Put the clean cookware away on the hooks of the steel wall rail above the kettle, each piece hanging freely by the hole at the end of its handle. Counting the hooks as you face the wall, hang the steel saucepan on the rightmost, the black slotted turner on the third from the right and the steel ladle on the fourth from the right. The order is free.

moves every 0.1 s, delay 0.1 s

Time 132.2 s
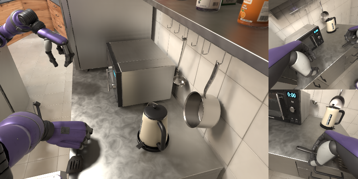C536 R421707420495591542599500511002t530561696i532602698m510576629r482570615l463569604e422573291 L373646527504598483400503496046t526454718i541382720m511382720r483429616l463432604e236622596

Rt501514494i502486493m500499494r500500495l501501496
Rt501515495i502485494m500500494r500501495l501501496
Rm500500494r500501495l501501496
Rm500500495r500501495l501501496
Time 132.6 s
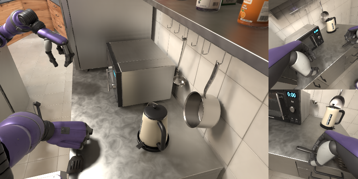C536 R421708420495591542599500511000t529562694i531600697m511576622r482571609l463570599e422574291 L373646527504598483400503496046t526454718i541382720m511382720r483429616l463432604e236622596

Rm500500495r500501495l500501496
R499499500m500500495r500501495l500501496e503507497 L499498499
R498494500t502515494m500500495r500501495l500501496e509522486 L500483500501500498500e510486502
R498486500t502516494i503484493m500501496r499501496l500501496e513533476 L501462500501500494500e508477501
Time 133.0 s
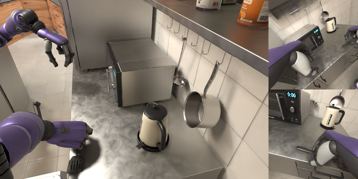C536 R421707420495591542599500511000t529562695i531599697m512576615r483572603l462572593e422574291 L373646527504598483400503496046t526454718i541382720m511382720r483429616l463432604e236622596

R499479499m500502497r499502497l500501497e512531473 L500448499502500493500e507469501
R499474499e508528473 L498449499502500495500e510465502
R499473500t503517493m500502499r500503498e506525476 L499457500501500497500e512466502
R499477501e503518481 L500469500e512469502
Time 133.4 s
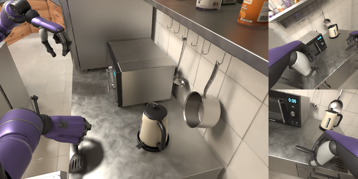C536 R421697420496591541599500511000t528562696i531598697m512578610r482574599l461573589e426584282 L375624528514598485401513496046t526454718i541382720m511382720r483429616l463432604e236613596

R499483500e502513486 L499479499500500500500e510473502
R498484500e502512488 L498483499e509475501
R499483500e501512488 L498485500e509475501
R499483500e501512489 L499487500500500501500e509475501
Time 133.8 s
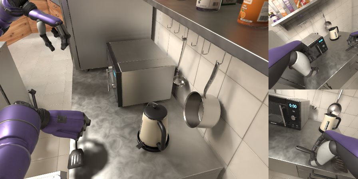C536 R421689420495591541599500511000t528562696i531598698m512579610r483575598l461573589e427587277 L375615528514598485401514496046t526454718i541382720m511382720r483429616l463432604e236604596

R498484500e500516490 L499492499499500502500e510475502
R498486500e500520490 L498501499499500504500e510477502
R499492500e499525490 L497513500499500505500e509481501
Re499523492 L496527499498500507500e509488501
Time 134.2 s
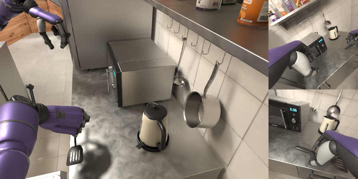C536 R421682420495591541599500511000t528562696i531598698m512579610r483575598l461573589e427592273 L374614528509598484400509496046t526454718i541382720m511382720r483429616l463432604e236596596

L497522499e510493502
Le510494501
Le510492502
hold
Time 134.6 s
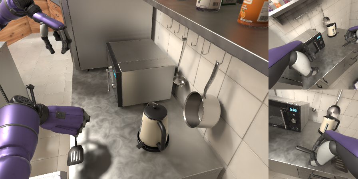C536 R422683420495591542599500511000t528562696i531598698m512579610r483575598l461573589e427597272 L374622527504598482400503496046t526454718i541382720m511382720r483429616l463432604e235596596

hold
R501500501
R510500501504500500500 L498499500
R519500501508501499500
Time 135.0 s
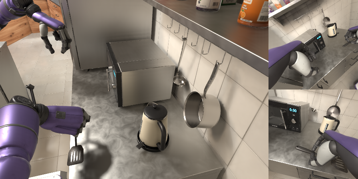C536 R422683420495590542599500511000t528562696i531598698m512579610r483575598l461573589e427597271 L374621527504598483400504495046t526454718i541382720m511382720r483429616l463432604e235596595

R525500500510501499500
R526500501510501499500
R526501501510501499500
R524503501510502499500
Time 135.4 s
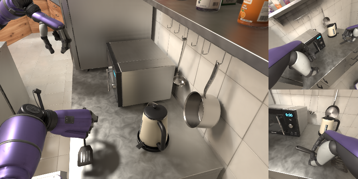C536 R434683422496584554599498510000t528562696i531598698m512579610r483575598l461573589e424603262 L374621527505598483400504495046t526454718i541382720m511382720r483429616l463432604e235596595

R518510500507502499500e495519489
R510518499504501499500e496521496
R504521500e498521500
R500519500502502499500e499519504
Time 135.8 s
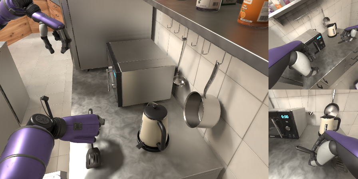C536 R441689423496580560599497510000t528562696i531598698m512579610r483575598l461573589e421610256 L374621527505598483400504495046t526454718i541382720m511382720r483429616l463432604e235596595

R499517499e500515505
R499514499
R499513499
R498511500
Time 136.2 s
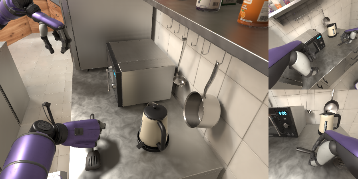C536 R441695423498579561600496509000t528562696i531598698m512579610r483575598l461573589e421616256 L373621527504598483400504495046t526454718i541382720m511382720r483429616l463432604e235596595

R498509500
R498506500
R498492500
R499476500
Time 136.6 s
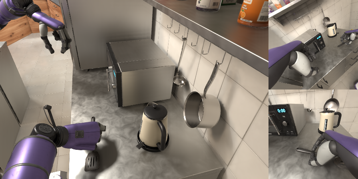C536 R441700423498579561600496508000t528562696i531598698m512579610r483575598l461573589e420619256 L374621527504598483400504495046t526454718i541382720m511382720r483429616l463432604e235596595

R500468500e504479502
R501468500e504477503
R505469502e504478503
R509470503t504517492i502486493e503480503
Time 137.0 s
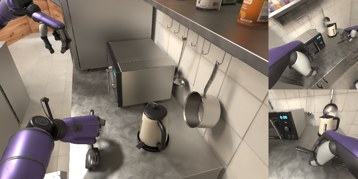C536 R442689423498579562600496508000t528562696i531598698m512579610r483575598l461573589e421613256 L373621527504598483400504496046t526454718i541382720m511382720r483429616l463432604e235595595

R511474503e503481504
R511476503
R510482502
R510482502
